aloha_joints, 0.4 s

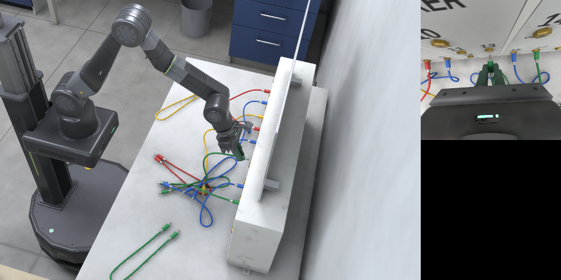R joints -3 43 77 -3 34 6, 712 -37 944, 46 -1 -89, -1 -100 0, 12. Torso joints 430. Base. Camera 805 -1040 2190, -13 64 -76, 96 27 6
[-0.054, 0.744, 1.339, -0.058, 0.585, 0.102, 0.11, 0.430, 0.000, 0.000, 0.000]

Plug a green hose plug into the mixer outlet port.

[-0.052, 0.787, 1.261, -0.055, 0.620, 0.099, 0.00, 0.430, 0.000, 0.000, 0.000]
